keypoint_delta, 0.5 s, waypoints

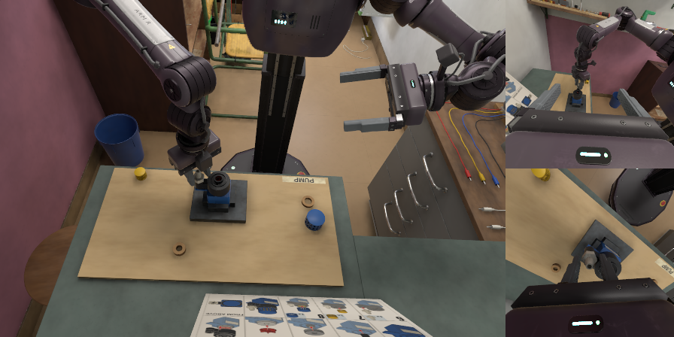R -97 646 438, 0 100 0, 77 0 64, 36. L 202 390 446, -95 29 10, 8 -10 99, 110. Base. Camera 783, 5 81 58, 100 -6 0

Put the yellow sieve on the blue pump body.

R498463500488500491499500521 L500500500500500501500500501 B500500500
